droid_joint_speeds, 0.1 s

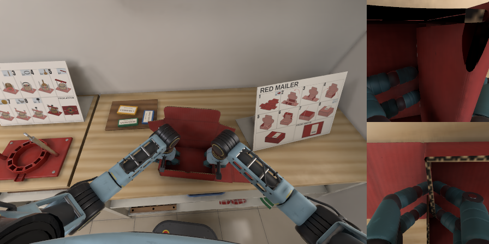R joints 17 21 -48 100 22 -90 -42, 404 -97 24, 11 1 -99, 0 100 1, 0, tips 19 -1 128, 19 12 130, -19 7 128, -19 -7 128. L joints 15 12 -42 88 12 -98 -51, 404 125 -4, 1 17 -99, 0 99 17, 17, tips 19 13 108, 19 -20 106, -19 -17 107, -19 13 107. Torso joints 798. Base. Head 6 54. Camera 123 6 689, 59 6 -81, 10 -99 0

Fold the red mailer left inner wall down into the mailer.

[0.00, 0.00, 0.00, 0.00, 0.00, 0.00, 0.00, 1.00, 0.000, 0.000, 0.000, 0.000, 0.000, 0.000, 0.000, 0.000, 0.000, 0.000, 0.000, 0.000, 0.00, 0.00, 0.00, 0.00, 0.00, 0.00, 0.00, 1.00, 0.000, -0.036, -0.032, 0.000, 0.045, -0.046, 0.000, 0.045, -0.049, 0.000, -0.040, -0.046, 0.000, 0.000, 0.000, 0.00, 0.00, 0.00]
